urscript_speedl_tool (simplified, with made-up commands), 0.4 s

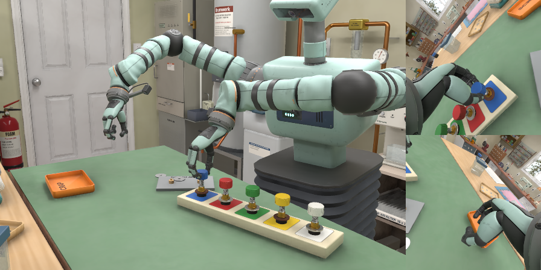R -241 282 1114, 16 98 -8, -43 0 -90, 14, tips 15 20 90, 14 58 91, 5 36 63. L -2 316 929, 0 100 1, 72 0 70, 21, tips 12 -22 104, 20 -56 105, 5 -55 105. Base. Camera 1263, 0 23 97, 100 0 0

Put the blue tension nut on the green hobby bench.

right: speedl(in_tool([0.000, 0.000, 0.000, 0.00, 0.00, 0.00]), a=5)
right: rq_move(210)
right: set_thumb([0.000, 0.000, 0.000])
right: set_index([0.000, 0.000, 0.000])
right: set_middle([0.000, 0.000, 0.000])
left: speedl(in_tool([0.001, -0.001, -0.004, 0.00, 0.00, -0.92]), a=5)
left: rq_move(236)
left: set_thumb([0.000, 0.000, 0.000])
left: set_index([0.000, 0.000, 0.000])
left: set_middle([0.000, 0.000, 0.000])
set_base([0.000, 0.000, 0.000])
